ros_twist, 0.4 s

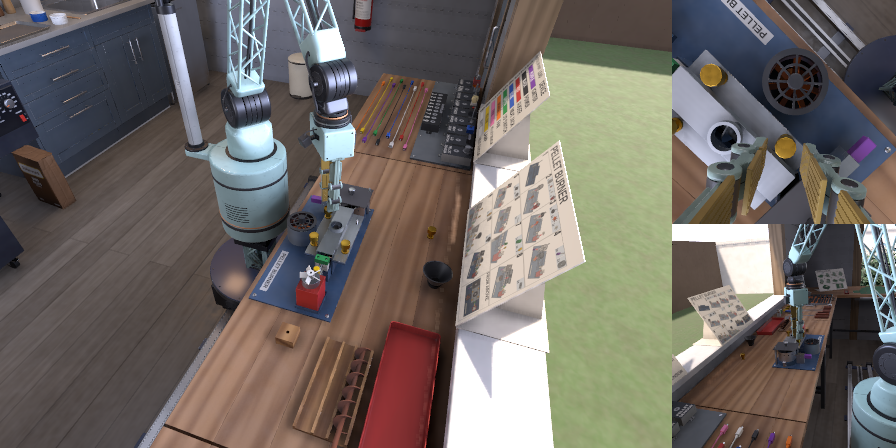R -308 -429 133, 0 -1 -100, 80 60 0, 40. Base. Camera -1151 -692 823, 72 21 -66, 30 -95 3

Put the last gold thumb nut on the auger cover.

twist: {linear: {x: 0.037, y: -0.127, z: 0.014}, angular: {x: -0.01, y: 0.01, z: 0.86}}
gripper: {position: 0.040}
cmd_vel: {linear: {x: 0.000, y: 0.000}, angular: {z: 0.000}}
